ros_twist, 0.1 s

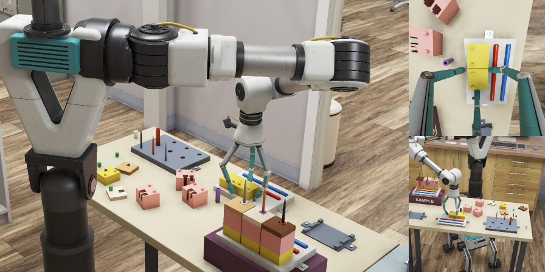R 365 -374 36, 2 0 -100, 44 -90 1, 66, tips 0 -39 199, 34 20 199, -34 20 200. Base. Camera -1150 -524 902, 89 16 -42, 19 -98 3

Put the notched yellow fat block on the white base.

twist: {linear: {x: -0.007, y: 0.020, z: 0.083}, angular: {x: 0.00, y: 0.00, z: 0.00}}
gripper: {position: 0.066}
thumb: {thumb_x: 0.000, thumb_y: 0.000, thumb_z: 0.000}
index: {index_x: 0.000, index_y: 0.000, index_z: 0.000}
middle: {middle_x: 0.000, middle_y: 0.000, middle_z: 0.000}
cmd_vel: {linear: {x: 0.000, y: 0.000}, angular: {z: 0.00}}
